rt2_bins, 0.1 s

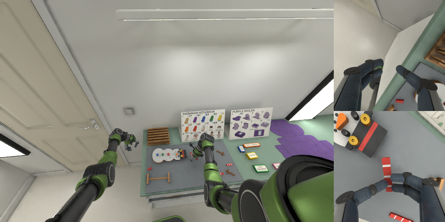R 498 -340 926, 13 -4 -99, 51 -86 10, 5, tips 0 -12 129, 12 11 130, -12 11 130. L 682 157 948, 0 0 -100, 27 -96 0, 28, tips 0 23 145, 12 -22 147, -12 -22 146. Base. Camera 117 -19 1849, 72 -16 -68, -21 -98 0

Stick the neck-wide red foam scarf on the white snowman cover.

0 133 138 128 121 126 165 255 128 128 128 128 128 128 128 128 128 128 128 128 128 128 128 198 128 128 128 128 128 128 128 128 128 128 128 128
